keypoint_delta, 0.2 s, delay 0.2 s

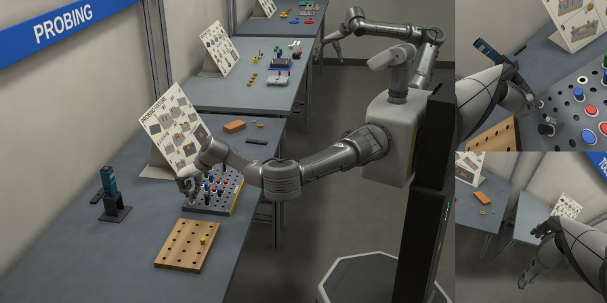R 446 702 2125, 0 100 0, -82 0 58, 104, tips 9 -10 133, 25 112 135, 7 113 135, -11 113 131. L -186 940 1389, 0 100 -1, 97 0 -23, 4, tips 16 -36 134, 18 -63 135, 7 -48 69, -11 -46 60. Base. Camera 1000, -3 48 87, 100 5 0

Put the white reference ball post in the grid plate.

R500500500500500500500500500 L500512500496500501505500499t500499500i500501500m500500500r500499500 B500500500
